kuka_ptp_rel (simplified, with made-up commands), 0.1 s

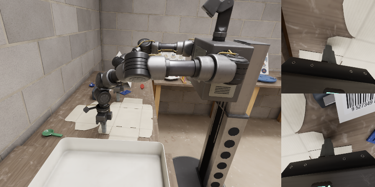R joints 90 13 -120 64 -62 13 -35, 621 -190 20, 0 0 -100, 0 -100 0, 0. L joints 93 13 -126 67 -58 16 -32, 621 200 23, 0 0 -100, 0 -100 0, 0. Torso joints 713. Base. Camera 398 924 581, 4 -91 -41, -100 -7 5

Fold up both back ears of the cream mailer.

R: PTP_REL {A1 -0.29, A2 0.01, A3 0.00, A4 0.04, A5 0.18, A6 -0.26, A7 0.06}
L: PTP_REL {A1 -0.37, A2 -0.18, A3 -0.10, A4 -0.46, A5 0.21, A6 -0.03, A7 -0.14}
L: GRIP(0.3)
